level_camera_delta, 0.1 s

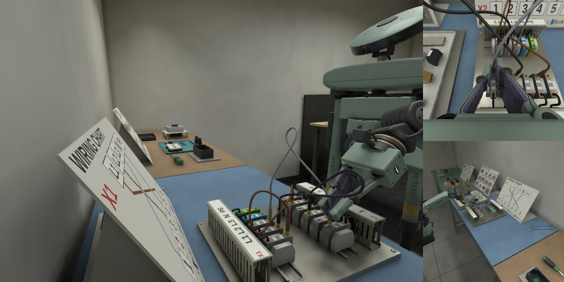R 227 208 374, -72 63 -28, -36 0 93, 6. Base. Camera 307, 0 19 98, 100 2 0

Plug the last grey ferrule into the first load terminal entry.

R501503501501500499494 B500500500
